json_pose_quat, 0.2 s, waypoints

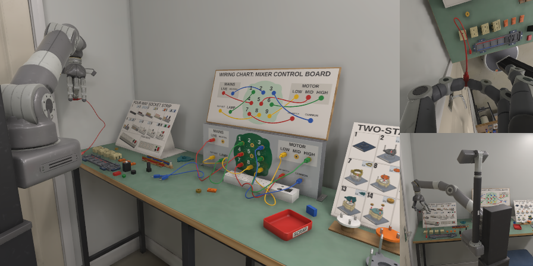R 598 418 302, -14 -2 -99, -59 -80 10, 5, tips 0 -16 158, 30 94 177, 0 12 160, -30 94 176. Base. Camera -404 -715 416, 90 39 -22, 39 -92 -1
{"arm": {"position": [0.598, 0.418, 0.302], "rotation": [0.032, 0.947, -0.314, -0.066], "gripper": 0.005, "thumb": [0.000, -0.016, 0.158], "index": [0.030, 0.094, 0.177], "middle": [0.000, 0.012, 0.160], "ring": [-0.030, 0.094, 0.176]}, "base": [0.000, 0.000, 0.000]}

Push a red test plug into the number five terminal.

{"arm": {"position": [0.598, 0.418, 0.338], "rotation": [0.035, 0.946, -0.314, -0.068], "gripper": 0.000, "thumb": [0.000, -0.009, 0.153], "middle": [0.000, 0.002, 0.154]}, "base": [0.000, 0.000, -0.001]}
